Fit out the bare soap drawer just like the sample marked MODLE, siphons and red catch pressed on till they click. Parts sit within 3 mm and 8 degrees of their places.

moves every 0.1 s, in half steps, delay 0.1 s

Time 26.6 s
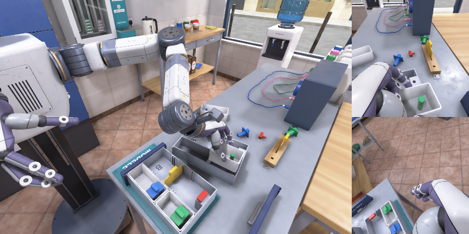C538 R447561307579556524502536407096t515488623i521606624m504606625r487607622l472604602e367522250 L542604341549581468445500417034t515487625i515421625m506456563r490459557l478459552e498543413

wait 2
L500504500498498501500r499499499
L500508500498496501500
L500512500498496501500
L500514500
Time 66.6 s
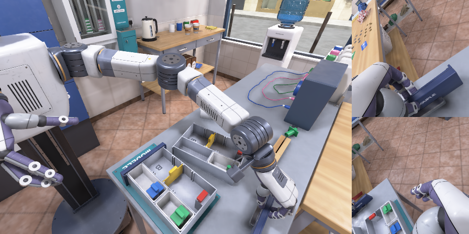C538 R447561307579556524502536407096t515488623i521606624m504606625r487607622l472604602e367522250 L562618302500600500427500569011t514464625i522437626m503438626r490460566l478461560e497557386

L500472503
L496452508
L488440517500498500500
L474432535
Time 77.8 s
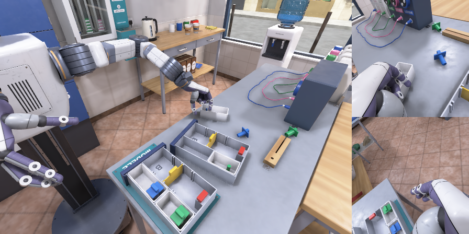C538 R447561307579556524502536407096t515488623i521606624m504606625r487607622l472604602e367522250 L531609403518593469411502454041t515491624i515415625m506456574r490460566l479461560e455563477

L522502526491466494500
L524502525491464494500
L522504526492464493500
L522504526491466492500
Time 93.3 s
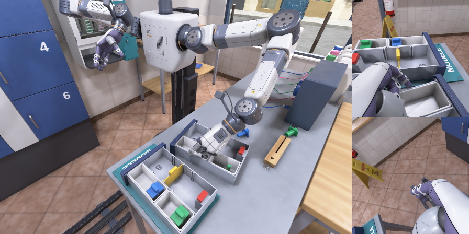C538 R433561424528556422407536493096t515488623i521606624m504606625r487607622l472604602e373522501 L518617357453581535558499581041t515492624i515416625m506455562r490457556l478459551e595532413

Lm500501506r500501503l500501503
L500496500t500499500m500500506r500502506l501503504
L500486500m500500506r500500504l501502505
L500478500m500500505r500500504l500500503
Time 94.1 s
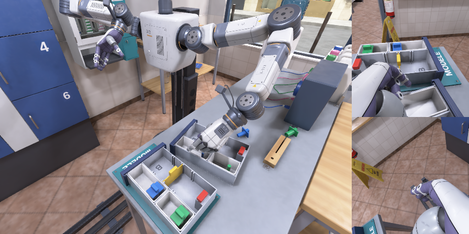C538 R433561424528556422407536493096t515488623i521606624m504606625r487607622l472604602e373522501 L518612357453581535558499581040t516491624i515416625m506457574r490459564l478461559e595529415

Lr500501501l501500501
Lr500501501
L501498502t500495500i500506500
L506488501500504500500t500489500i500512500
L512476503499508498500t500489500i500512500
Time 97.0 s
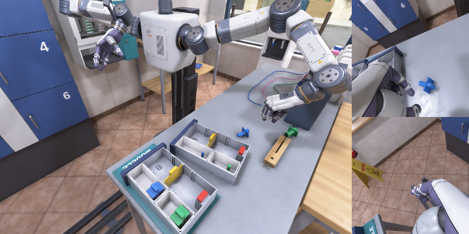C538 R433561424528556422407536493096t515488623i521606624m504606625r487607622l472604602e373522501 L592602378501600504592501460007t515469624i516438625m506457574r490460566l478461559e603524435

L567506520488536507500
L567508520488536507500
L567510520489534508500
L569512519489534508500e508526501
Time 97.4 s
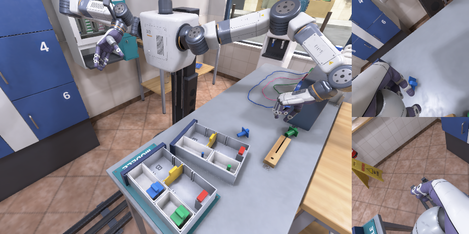C538 R433561424528556422407536493096t515488623i521606624m504606625r487607622l472604602e373522501 L606603382495600495579500438007t515469624i515438625m506457574r490460566l478461559e604526437

L569516519490536510500
L567518520490536510500
L566522518491534512500
L568528517491534512500
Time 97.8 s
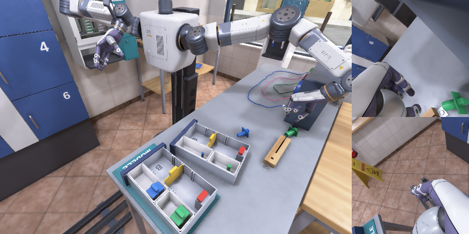C538 R433561424528556422407536493096t515488623i521606624m504606625r487607622l472604602e373522501 L620607386485598490561501421007t515469624i515438625m506457574r490460566l478461559e606532436

L565542517493534510500
L559552516494532509500
L540554510496522508500
L521546504498512504500
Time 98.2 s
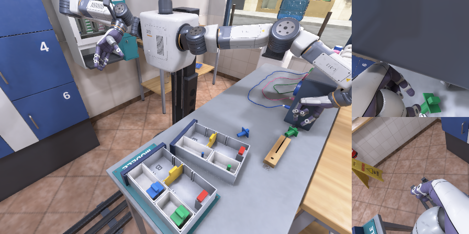C538 R433561424528556422407536493096t515488623i521606624m504606625r487607622l472604602e373522501 L632614389476596489543501410007t515469624i515438625m506457574r490460566l478461559e605540429

L507528500
hold
hold
hold
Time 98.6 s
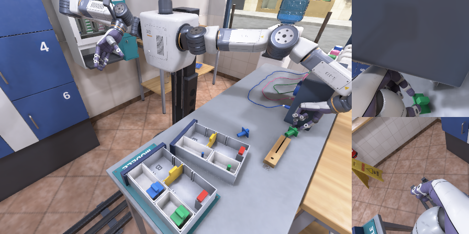C538 R433561424528556422407536493096t515488623i521606624m504606625r487607622l472604602e373522501 L634620389473596490538501408007t515469624i515438625m506457574r490460566l478461559e604545425

hold
L500506503
L500514503499498498500
L500522503
L500528500
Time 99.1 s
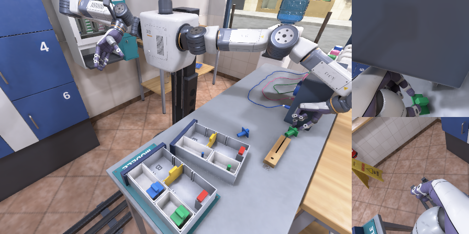C538 R433561424528556422407536493096t515488623i521606624m504606625r487607622l472604602e373522501 L634622390474596489539500408007t515469624i515438625m506457574r490460566l478461559e604545426

L500528500
L499524498
L500514500
hold
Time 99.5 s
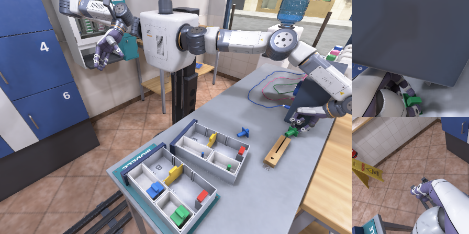C538 R433561424528556422407536493096t515488623i521606624m504606625r487607622l472604602e373522501 L634627390474596489539500408007t515469624i515438625m506457574r490460566l478461559e604548424

hold
hold
Lt500495500i500503500
hold
Li500503500
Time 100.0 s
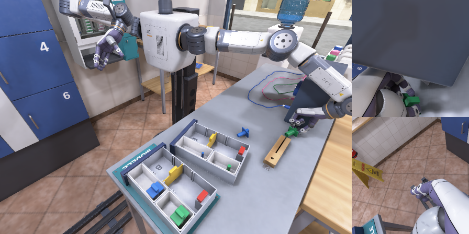C538 R433561424528556422407536493096t515488623i521606624m504606625r487607622l472604602e373522501 L634628390474596489539500408006t515468624i516438625m506457574r490460566l478461559e604549424

Lt499496500i500504500
Lt500499500i500501500
Lt501495498i501504498m500500499r500500499
Lt501491497i501508497m500500497r500500497l501500497
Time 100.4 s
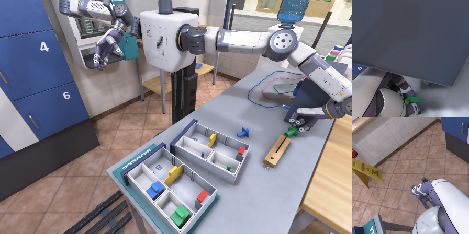C538 R433561424528556422407536493096t515488623i521606624m504606625r487607622l472604602e373522501 L634628390474596489539500408001t515465625i516440626m506457574r490460566l478461559e604549424

Lt501489496i502510497
L500492500m500500497r500500497
L500478500m500500497r500500497l501499498
L497460500m500500497l501499498
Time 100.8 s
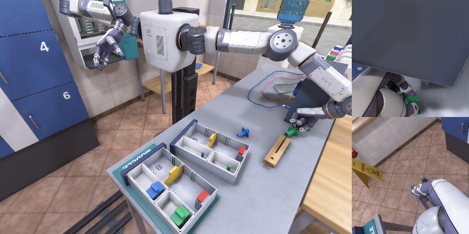C538 R433561424528556422407536493096t515488623i521606624m504606625r487607622l472604602e373522501 L634627390474596489539500408000t516463624i516441625m506456571r490460563l479461556e604548424

L492446496502496499500m500500497r500500497l500500498
L483434490504490495500m500500497l500500498e506464525
L471426484506480488500m500500497r500499497l500500498
L460428477506474485500
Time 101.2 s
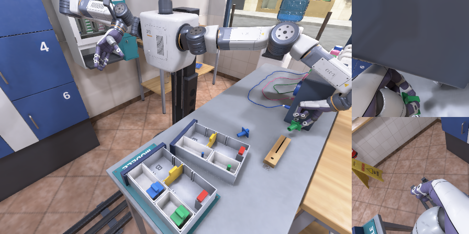C538 R433561424528556422407536493096t515488623i521606624m504606625r487607622l472604602e373522501 L633617389476597490542501409000t515463624i516441625m506456567r490460560l479460554e605542428

L454438475511470484500m500500497l500499498
L451454471511468484500m500499498r500499498
L453466470514468485500
L453474470514468485500
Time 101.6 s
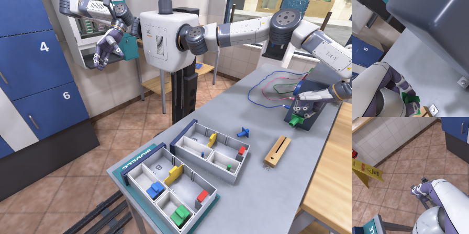C538 R433561424528556422407536493096t515488623i521606624m504606625r487607622l472604602e373522501 L624604384490599493560500420000t515463624i516441625m506456564r490459557l478459551e605533432

L451480471515468486500m500500499r499498499l500499500
L450482470515468486500
L453484470516468488500
L453488470517466490500
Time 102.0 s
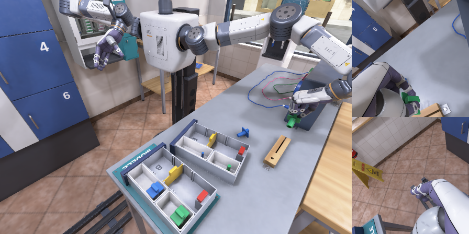C538 R433561424528556422407536493096t515488623i521606624m504606625r487607622l472604602e373522501 L616599379500600501574500433000t515463624i516441625m507455563r490458556l478458551e602529429

L454492469517468490500
L454494469517468490500
L454492469518468491500
L454494469520468493500t502491497i501510496e491520472
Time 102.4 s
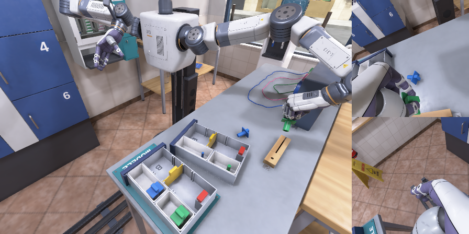C538 R433561424528556422407536493096t515488623i521606624m504606625r487607622l472604602e373522501 L605597372508598516589500455000t515463624i516441625m507455563r490457556l478458551e600529423

L454496469521468494500
L456500471521468494500
L458500471521468494500
L457500469520468497500
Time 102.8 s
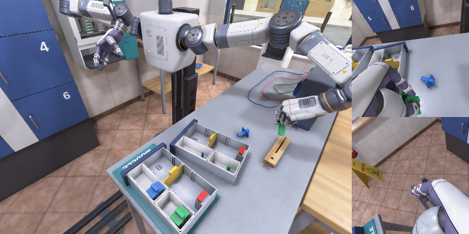C538 R433561424528556422407536493096t515488623i521606624m504606625r487607622l472604602e373522501 L596596367507595532597501477000t516464624i516441625m507455563r490457556l478458551e598533417

L456500468520468497500
L457502469520468500500
L457504469520468500500
L457502469521468502500
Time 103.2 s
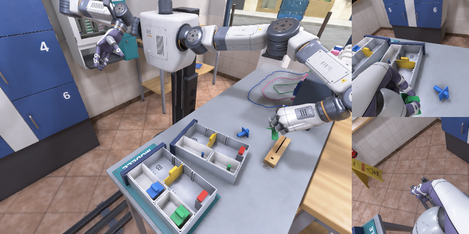C538 R433561424528556422407536493096t515488623i521606624m504606625r487607622l472604602e373522501 L586596361500588547600501500000t516464624i516441625m507455563r490457556l478458551e595538411

L458502471521468502500
L458504471521468504500
L458504471519468506500
L458504471520468507500
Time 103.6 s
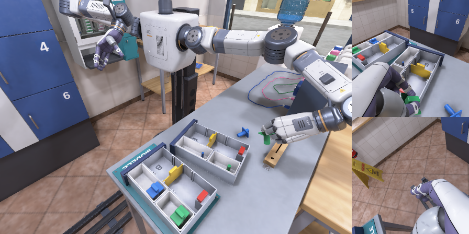C538 R433561424528556422407536493096t515488623i521606624m504606625r487607622l472604602e373522501 L577596355486580558597500523000t516464624i516441625m507455563r490457556l478458551e592544407

L460506473519468508500
L460508473519468508500
L460508473519468508500
L460508473518468511500
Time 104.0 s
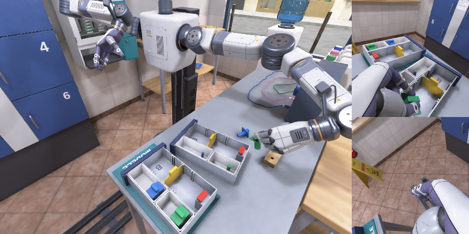C538 R433561424528556422407536493096t515488623i521606624m504606625r487607622l472604602e373522501 L568597349468570564589501545000t516464624i516441625m507455563r490457556l478458551e591548404

L461510474517468512500
L458512474517468512500
L459514475515468514500
L459516475514468515500
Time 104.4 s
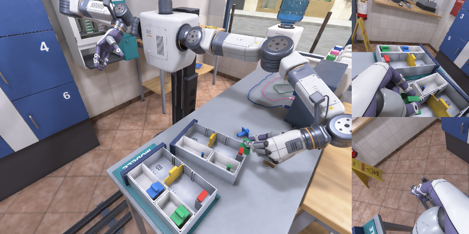C538 R433561424528556422407536493096t515488623i521606624m504606625r487607622l472604602e373522501 L558598344448558562577500564000t516464624i516441625m507455563r490457556l478458551e590550404

L462520476512468513500
L467526480511474512500
L478532487507482510500
L487528492504490505500
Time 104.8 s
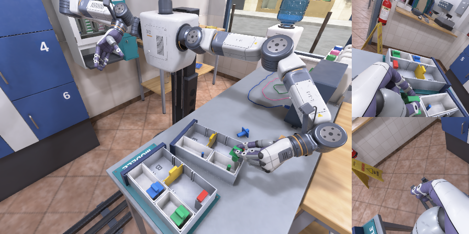C538 R433561424528556422407536493096t515488623i521606624m504606625r487607622l472604602e373522501 L549602339430547554561500579000t516464624i516441625m507455563r490457556l478458551e590550404

L495514496501494502500
hold
hold
hold
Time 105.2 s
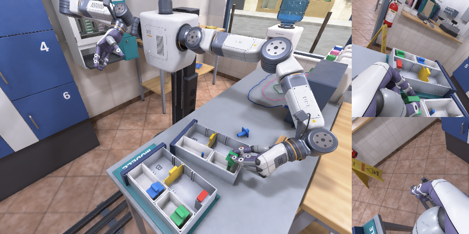C538 R433561424528556422407536493096t515488623i521606624m504606625r487607622l472604602e373522501 L548606337426544551557500582000t516464624i516441625m507455563r490457556l478458551e590551404

hold
L498506501499500498500
L500512503496498498500
L500514503
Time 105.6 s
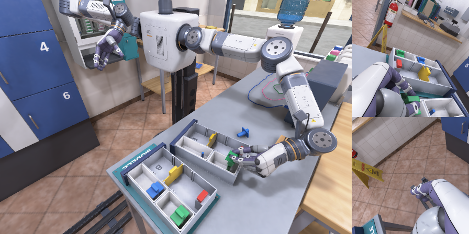C538 R433561424528556422407536493096t515488623i521606624m504606625r487607622l472604602e373522501 L547606338426544551557500582000t516464624i516441625m507455563r490457556l478458551e590551404

L501512502
L500512500
L500512500
L500508500
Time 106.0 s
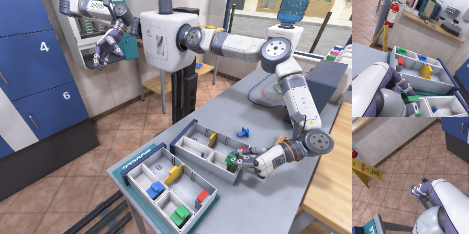C538 R433561424528556422407536493096t515488623i521606624m504606625r487607622l472604602e373522501 L547609338426545550556501583000t516464624i516441625m507455563r490457556l478458551e590551404

L500504500
hold
hold
Lt500491497
L500508500
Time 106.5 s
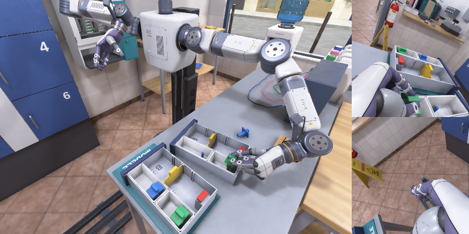C538 R433561424528556422407536493096t515488623i521606624m504606625r487607622l472604602e373522501 L547610338426545550556501583000t516464624i516441625m507455563r490457556l478458551e590552403

L500522500
L499534498499498498500
L499534498
L500526500
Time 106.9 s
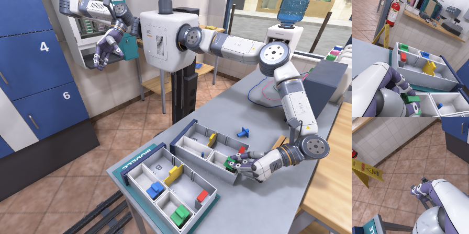C538 R433561424528556422407536493096t515488623i521606624m504606625r487607622l472604602e373522501 L547615338426546549556501583000t516464624i516441625m507455563r490457556l478458551e589554403

hold
hold
hold
Lt501495499i501505499
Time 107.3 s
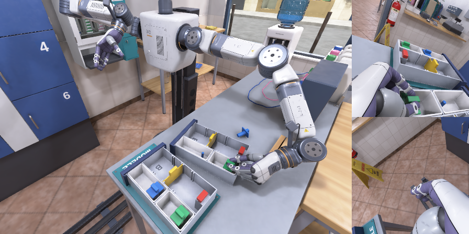C538 R433561424528556422407536493096t515488623i521606624m504606625r487607622l472604602e373522501 L547617338426546549556501583000t516464624i516441625m507455563r490457556l478458551e588556402

Lt501500500i500501500
Lt500502500i500498500
hold
hold
Lt500501500
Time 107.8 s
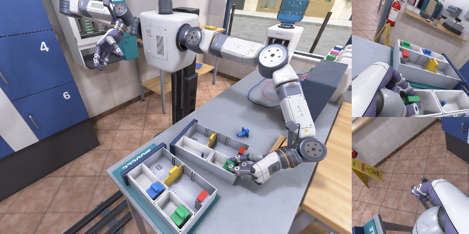C538 R433561424528556422407536493096t515488623i521606624m504606625r487607622l472604602e373522501 L547617338426546549556501583003t516466624i516439625m507455563r490457556l478458551e588556402

L500496500
L500488500
L500482500t500502500m500500502r500501502l500501501
L500478500t499503500i499499500m500501507r500502506l501502505
L501480502496500495500i499498500m500501505r500501504l500501503
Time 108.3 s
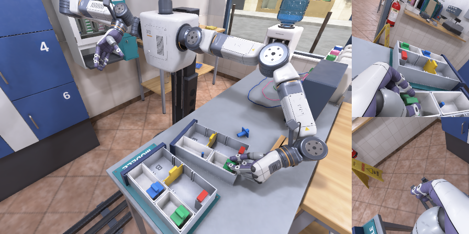C538 R433561424528556422407536493096t515488623i521606624m504606625r487607622l472604602e373522501 L547615338426546549556501583004t516467624i516439625m507455563r490457556l478458551e589554402

L502486503491502484500m500500507r500503504l501501505
L502490506485500476500m500500505r500502504l501501504
L500492507482500473500m500500505
L500494507482500473500l500500502
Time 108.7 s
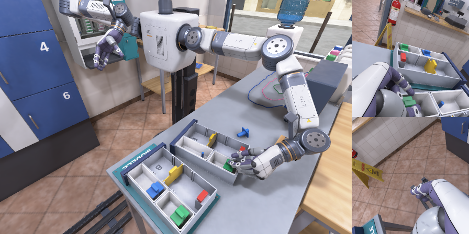C538 R433561424528556422407536493096t515488623i521606624m504606625r487607622l472604602e373522501 L548612338431556546556501583007t515469624i515437625m507457571r490461563l479460557e591548405

L502496506482500473500i500500501r500499502l500500501e515460526
L502498506484500475500
L502496506484500475500
L500498507482500473500
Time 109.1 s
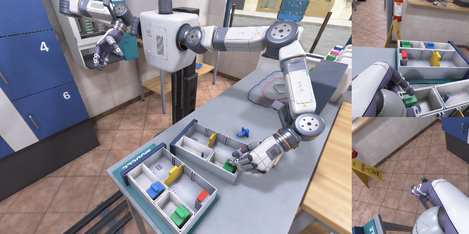C538 R433561424528556422407536493096t515488623i521606624m504606625r487607622l472604602e373522501 L548612339443573538556501583007t515469624i515437626m507457574r490460565l479461559e594539410

L499496508482500473500
L500500507487500480500
L501506504493500490500
L500512500
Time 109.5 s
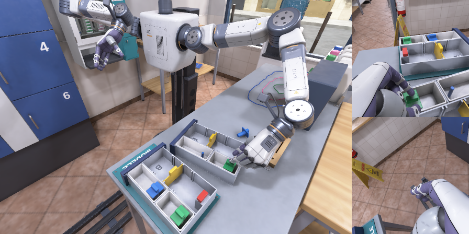C538 R433561424528556422407536493096t515488623i521606624m504606625r487607622l472604602e373522501 L549612341458586529556500583007t515469624i515437626m507457574r490460566l479461559e595530414

L500516497500500500500
L500518500
L501526502i499498500
L501534502
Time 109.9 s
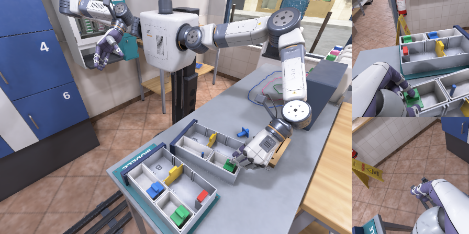C538 R433561424528556422407536493096t515488623i521606624m504606625r487607622l472604602e373522501 L549613340458587528556501583006t515469624i516439625m507457574r490460566l479461559e595531414

L501540502i499496500
L502544503i498495501
L504546505i497493502
L505546506i497492503
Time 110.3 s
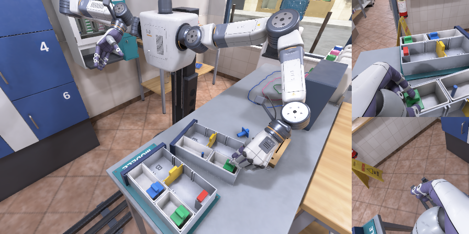C538 R433561425528556422407536493096t515488623i521606624m504606625r487607622l472604602e373522501 L549614340457587526556503583005t515469624i517441623m507457574r490460566l479461559e595533413

Li496491503
L504542505i496490504
L504530505i496489504
L505520506i496488504
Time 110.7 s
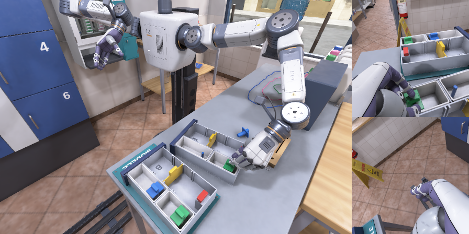C538 R433561425528556422407536493096t515488623i521606624m504606625r487607622l472604602e373522501 L548614340457586525556504583005t515469624i516441623m507457574r490460566l479461559e595533413

L504512505i496488503
L501504502i496489502
L500496500
L499492498
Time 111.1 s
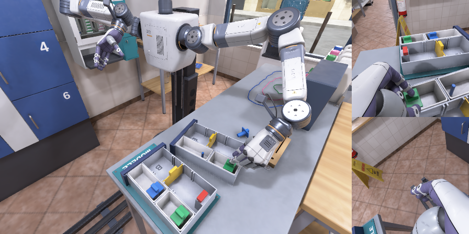C538 R433561425528556422407536493096t515488623i521606624m504606625r487607622l472604602e373522501 L549613341458587527556502583007t515469624i515437626m507457574r490460566l479461559e595531414

Li497496500
Li500506498
Li501508498
hold
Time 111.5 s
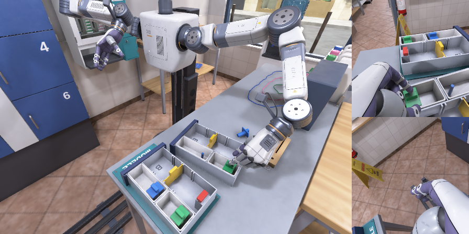C538 R433561424528556422407536493096t515488623i521606624m504606625r487607622l472604602e373522501 L549612341459587528556500583011t515469624i514430627m507456574r490460566l479461559e595530414

L501500502
L506492508501498502500i500501500
L512484516500494503500
L524484532501490504500
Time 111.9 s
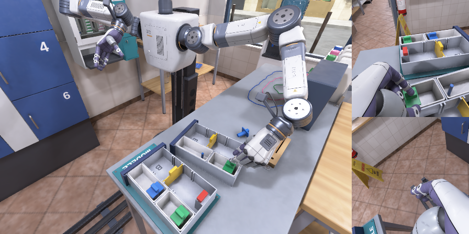C538 R433561424528556422407536493096t515488623i521606624m504606625r487607622l472604602e373522501 L549612341458586528556500583008t515469624i515436626m507457574r490460566l479461559e595529415

L532486546502488509500
L541490559503482510500
L547494567501476512500
L548498571502470513500
